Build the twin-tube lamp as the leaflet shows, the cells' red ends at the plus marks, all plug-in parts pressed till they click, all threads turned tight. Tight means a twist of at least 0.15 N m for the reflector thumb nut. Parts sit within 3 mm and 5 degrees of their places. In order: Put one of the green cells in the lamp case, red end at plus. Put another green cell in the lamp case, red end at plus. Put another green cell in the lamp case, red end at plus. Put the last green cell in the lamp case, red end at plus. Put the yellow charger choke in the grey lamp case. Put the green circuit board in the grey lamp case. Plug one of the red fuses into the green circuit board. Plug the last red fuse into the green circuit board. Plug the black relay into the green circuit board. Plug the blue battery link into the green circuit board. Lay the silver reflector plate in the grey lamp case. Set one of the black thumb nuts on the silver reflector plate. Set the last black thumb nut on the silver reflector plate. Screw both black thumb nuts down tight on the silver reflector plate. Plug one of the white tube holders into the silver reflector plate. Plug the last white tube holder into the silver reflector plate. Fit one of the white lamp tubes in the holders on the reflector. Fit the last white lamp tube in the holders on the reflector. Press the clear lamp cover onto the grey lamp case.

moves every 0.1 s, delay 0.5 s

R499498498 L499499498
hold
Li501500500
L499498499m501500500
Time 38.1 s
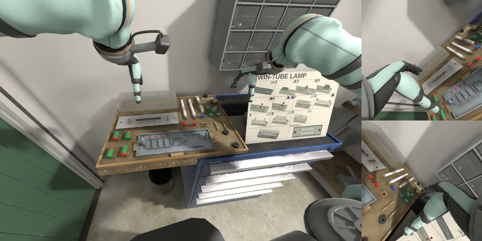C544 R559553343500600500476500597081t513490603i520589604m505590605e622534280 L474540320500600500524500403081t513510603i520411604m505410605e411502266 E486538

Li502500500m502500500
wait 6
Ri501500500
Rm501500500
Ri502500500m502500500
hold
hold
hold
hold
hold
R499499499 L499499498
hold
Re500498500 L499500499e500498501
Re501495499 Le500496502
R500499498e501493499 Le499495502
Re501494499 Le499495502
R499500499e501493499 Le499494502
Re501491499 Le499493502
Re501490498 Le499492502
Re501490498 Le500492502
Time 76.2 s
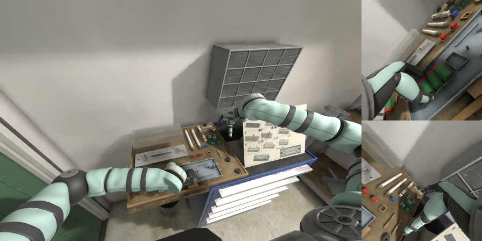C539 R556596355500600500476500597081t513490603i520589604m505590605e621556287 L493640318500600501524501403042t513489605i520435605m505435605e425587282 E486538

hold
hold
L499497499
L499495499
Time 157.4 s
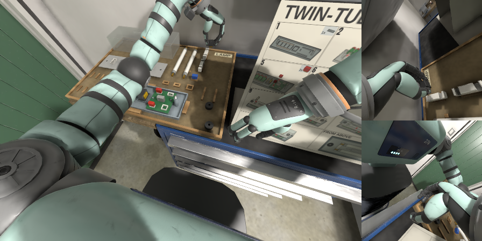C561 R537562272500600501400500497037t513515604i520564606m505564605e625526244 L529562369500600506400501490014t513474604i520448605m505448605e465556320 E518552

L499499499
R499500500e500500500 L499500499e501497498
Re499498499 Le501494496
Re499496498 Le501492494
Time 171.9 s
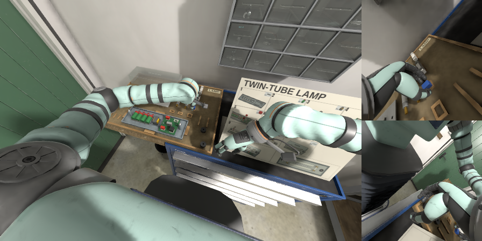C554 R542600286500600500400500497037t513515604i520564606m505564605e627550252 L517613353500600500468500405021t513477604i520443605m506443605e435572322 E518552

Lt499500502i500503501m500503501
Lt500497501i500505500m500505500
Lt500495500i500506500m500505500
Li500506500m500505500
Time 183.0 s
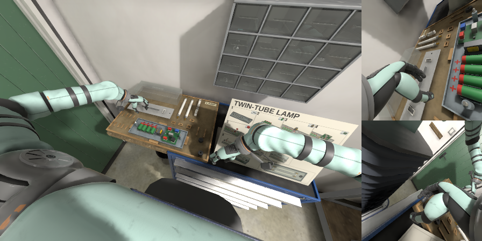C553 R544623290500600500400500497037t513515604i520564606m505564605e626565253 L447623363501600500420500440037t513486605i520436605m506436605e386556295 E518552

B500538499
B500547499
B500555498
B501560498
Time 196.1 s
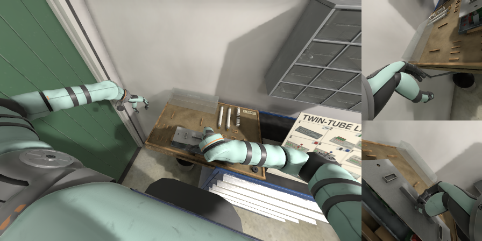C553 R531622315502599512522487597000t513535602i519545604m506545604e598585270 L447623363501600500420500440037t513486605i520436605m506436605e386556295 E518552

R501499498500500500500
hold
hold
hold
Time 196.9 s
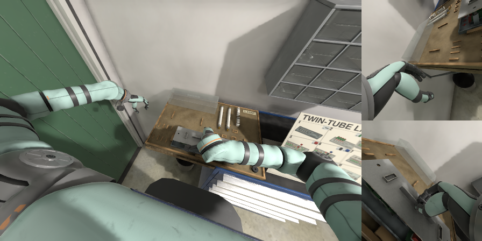C553 R531623315504599513524487596000t513535602i519545604m506545604e597585271 L447623363501600500420500440037t513486605i520436605m506436605e386556295 E518552

R501507498
R501506499
R501504499
hold
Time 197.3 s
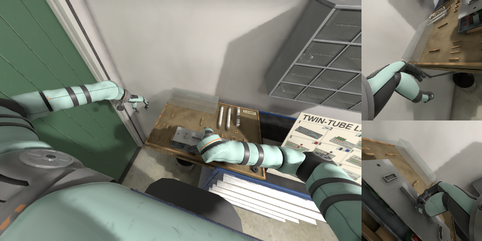C553 R530623315504599513524487596000t513535602i519545604m506545604e597586271 L447623363501600500420500440037t513486605i520436605m506436605e386556295 E518552

R500499498
hold
hold
Rt501517492i499490495m499492495
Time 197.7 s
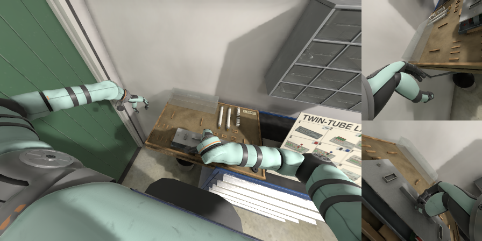C553 R531627315503599513524487596000t513535602i519545604m506545604e597586270 L447623363501600500420500440037t513486605i520436605m506436605e386556295 E518552

Rt501500500i500499500m500499500
Rt500499500i500501500m500501500
Rt500499500i499501500m500501500
Rt499499500i499502500m500502500
Rt500498500i500502500m500502500
Rt499490501i500510500m500510500
Rt499481501i501515500m499515500
Rt499474501i501516501m499516501
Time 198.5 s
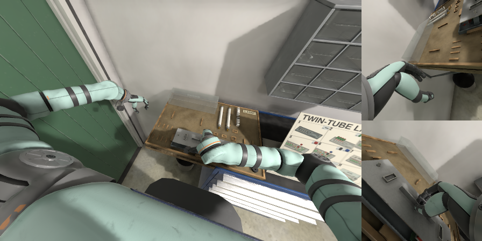C553 R530627315503599512524487596001t514533603i519547605m506547605e597587270 L447623363501600500420500440037t513486605i520436605m506436605e386556295 E518552

Rt500476500i501510500
Rt500482499m500506500
hold
Rt500497500i500499500m500501500
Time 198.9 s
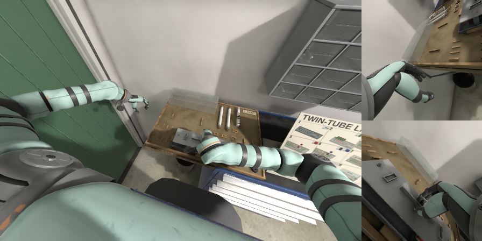C553 R530627315503599512524487596018t513526603i519556605m506556605e597587270 L447623363501600500420500440037t513486605i520436605m506436605e386556295 E518552

Rt501518500i500492499m500493498
R501497499t502536496i499485498m499485496
R501495499t504546487i498480495m499480493
R501492499t499495501i500508501m500507502
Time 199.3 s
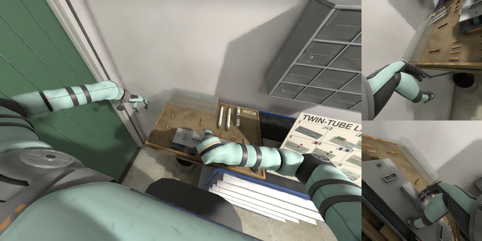C553 R530627315503599512524487596052t513502603i520566605m506566605e597587270 L447623363501600500420500440037t513486605i520436605m506436605e386556295 E518552

R501488498
R510486494500495499500t498472506i502516503
R525487486498488499500t499488502i501506501e535477490
R538491480497482499500t500497500e551467478
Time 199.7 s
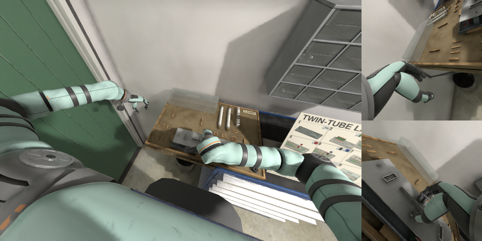C553 R530626315503599512524487596008t514532600i519552603m505553601e597586270 L447623363501600500420500440037t513486605i520436605m506436605e386556295 E518552

R545495477496479499500
R547498475496477499500
R547499475496476499500
R546499475496475499500
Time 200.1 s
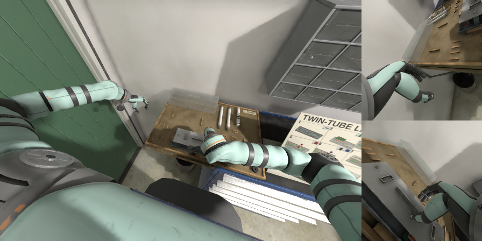C553 R536621312503599512515488598042t513511605i520567606m505566605e605581268 L448623363501600500420501440037t513486605i520436605m506436605e387556295 E518552

R545499475496475500500
R545500476495476500500
R545501476495476501500
R540506480497479502500e504461473
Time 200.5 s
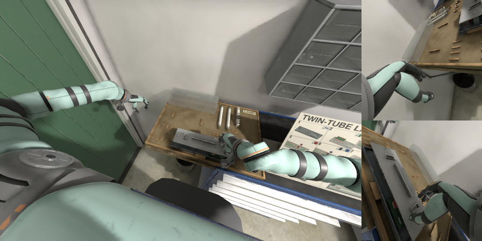C553 R555620302502600507481493598042t513512604i520567606m505566605e627565249 L447623363501600500420500440037t513486605i520436605m506436605e386556295 E518552

R533517485498484501500e500477491
R523523489499490500500e499492502
R513521494e500502504
R505515497499499500500e500506505
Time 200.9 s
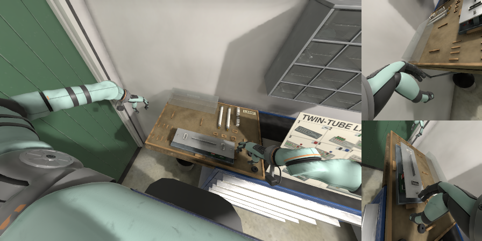C552 R574621291501600501446499584042t513512604i520567606m505566605e636545228 L447623363501600500420500440037t513486605i520436605m506436605e386556296 E518552

R501508498e501506501
Re500504501
hold
R500499499
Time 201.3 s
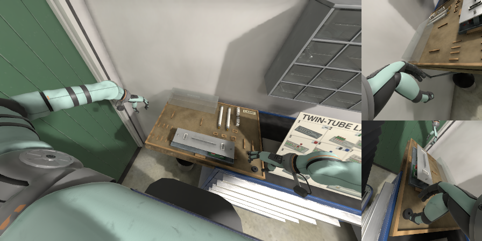C553 R584630287500600500433499574042t513512604i520567606m505566605e636540226 L447623364501600500420500440037t513486605i520436605m506436605e386556296 E518552

hold
hold
hold
hold
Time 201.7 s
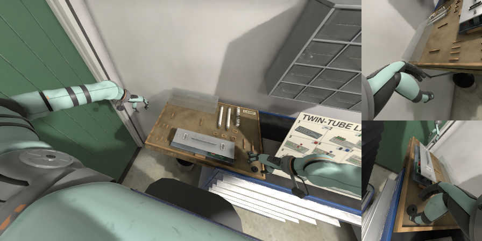C552 R585632287500600499433500574042t513512604i520567606m505566605e636542227 L447623363501600500420500440037t513486605i520436605m506436605e386556296 E518552

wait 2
R499499499
hold
R500499499
hold
R500500499t500503500i500497500m500497500
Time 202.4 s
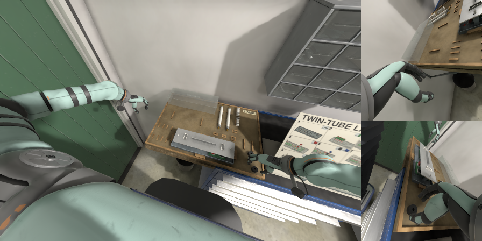C552 R585632287500600499433500574042t513512604i520567606m505567605e636542227 L447623363501600500420500440037t513486605i520436605m506436605e386556296 E518552

R502506498501500500500t500505500m500498500
R503511498t501519497i499491498m500492498
R502510498t500501500i500498500m500499500
R500507499t501513497i499491498m500492498
Rt500494501i500501500m500501501
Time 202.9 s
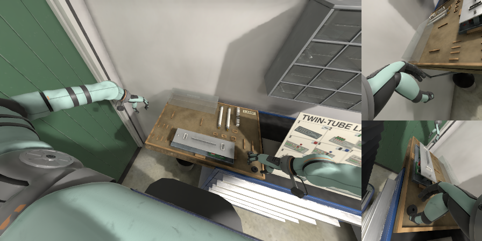C552 R585633287500600499433500574041t513512604i520567606m505566605e636542227 L447623363501600500420500440037t513486605i520436605m506436605e386556296 E518552

R500500499
Rt499492501i501504501m500503501
hold
Rt500503500i500498500m500497500
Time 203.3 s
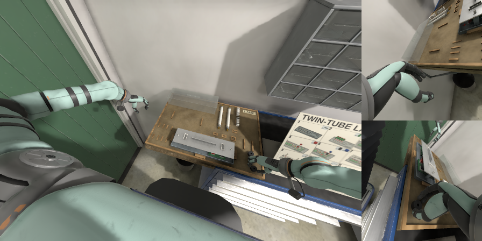C552 R585637287500600500433500574026t513522604i520560605m505561604e636545227 L447623363501600500420500440037t513486605i520436605m506436605e386556296 E518552

Rt500505500i500495500m500495500
Ri500495500
Rt500504500i500495500m500495500
Rt500504500i500495500m500495500
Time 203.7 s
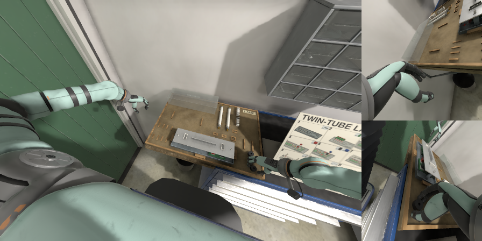C552 R586638287500600500433500574032t513517604i520562605m505562605e636546227 L447623363501600500420500440037t513486605i520436605m506436605e386556296 E518552

Ri500495500m500495500
Rt500499500i499500500m500497500
Rt500504499i499498499m500499499
Rt501510497i499496498m500497498
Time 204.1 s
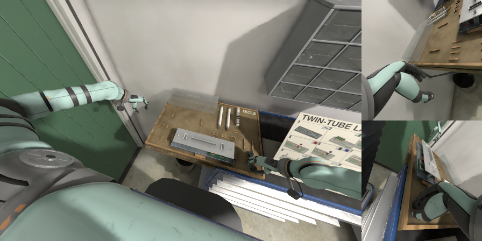C552 R586638287500600500433500574022t513522604i520557605m505556605e636546227 L447623363501600500420500440037t513486605i520436605m506436605e386556296 E518552

Rt501515496i499494498m500495498
Rt501513496m500495498
Ri499493499
Rt501512497m500494498
